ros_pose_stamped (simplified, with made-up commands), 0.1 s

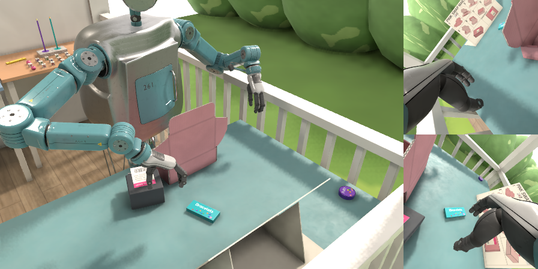R 423 -276 928, 0 0 -100, 68 74 0, 79, tips 15 0 125, 21 94 126, 5 95 125. L 403 299 941, 0 0 -100, -82 57 0, 46, tips 15 -16 124, 21 -77 125, 4 -77 125. Base. Camera 1005 -828 1628, -52 66 -55, 79 61 -2
right_pose: {position: {x: 0.4225, y: -0.2761, z: 0.9280}, orientation: {x: -0.363, y: -0.932, z: -0.001, w: 0.001}}
right_gripper: {position: 0.0792}
right_thumb: {thumb_x: 0.0154, thumb_y: 0.0000, thumb_z: 0.1248}
right_index: {index_x: 0.0210, index_y: 0.0938, index_z: 0.1257}
right_middle: {middle_x: 0.0046, middle_y: 0.0945, middle_z: 0.1254}
left_pose: {position: {x: 0.4033, y: 0.2988, z: 0.9413}, orientation: {x: 0.461, y: -0.887, z: -0.001, w: 0.002}}
left_gripper: {position: 0.0458}
left_thumb: {thumb_x: 0.0151, thumb_y: -0.0165, thumb_z: 0.1241}
left_index: {index_x: 0.0211, index_y: -0.0770, index_z: 0.1253}
left_middle: {middle_x: 0.0044, middle_y: -0.0775, middle_z: 0.1251}
base: {forward: 0.0000, left: 0.0000, turn_left: 0.000}

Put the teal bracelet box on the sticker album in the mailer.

right_pose: {position: {x: 0.4461, y: -0.2425, z: 0.9120}, orientation: {x: -0.226, y: -0.974, z: -0.001, w: 0.001}}
right_gripper: {position: 0.0688}
right_thumb: {thumb_x: 0.0154, thumb_y: 0.0020, thumb_z: 0.1248}
right_index: {index_x: 0.0210, index_y: 0.0908, index_z: 0.1257}
right_middle: {middle_x: 0.0046, middle_y: 0.0903, middle_z: 0.1253}
left_pose: {position: {x: 0.4034, y: 0.2988, z: 0.9413}, orientation: {x: 0.461, y: -0.887, z: 0.000, w: 0.002}}
left_gripper: {position: 0.0460}
left_thumb: {thumb_x: 0.0151, thumb_y: -0.0174, thumb_z: 0.1234}
left_index: {index_x: 0.0208, index_y: -0.0768, index_z: 0.1253}
left_middle: {middle_x: 0.0044, middle_y: -0.0779, middle_z: 0.1247}
base: {forward: -0.0002, left: 0.0001, turn_left: 0.000}
